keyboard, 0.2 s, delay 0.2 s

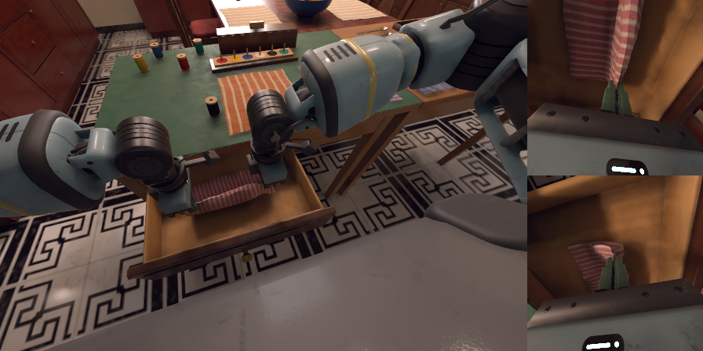R 8 403 237, -1 100 0, 29 0 -96, 2. L -175 406 174, 0 100 0, 29 0 -96, 2. Base. Camera 1131, 0 84 54, 100 0 0

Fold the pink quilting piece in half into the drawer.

R> d3 f8 s10 x1 L> d4 f9 s10 x1
